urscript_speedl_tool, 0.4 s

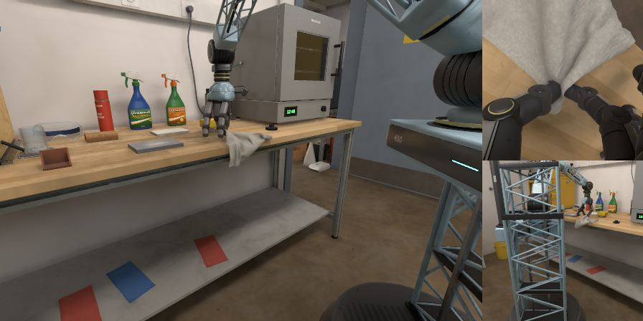R -72 156 922, 1 100 0, -32 0 -95, 0, tips 0 -13 175, 30 94 176, 0 10 178, -30 95 177. Camera 1053, 0 30 95, 100 0 0

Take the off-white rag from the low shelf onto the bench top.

speedl(in_tool([-0.037, -0.022, 0.002, 0.00, 0.00, 0.00]), a=5)
rq_move(255)
set_thumb([0.000, 0.000, 0.000])
set_index([0.000, 0.000, 0.000])
set_middle([0.000, 0.000, 0.000])
set_ring([0.000, 0.000, 0.000])
